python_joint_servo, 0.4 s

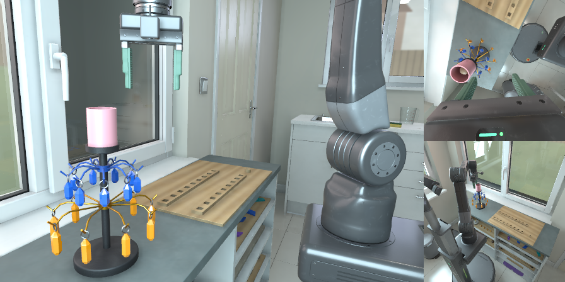R joints -36 19 73 0 88 101, 465 212 376, 0 0 -100, -91 -41 0, 80. Torso joints 489. Base. Camera 153 710 381, 34 -92 -19, -93 -36 3
arm.servo_j([-0.624, 0.332, 1.274, 0.000, 1.532, 1.770])
arm.gripper.move(0.080)
torso.move(0.489)
base.move(0.000, 0.000, 0.000)

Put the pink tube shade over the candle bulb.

finish()
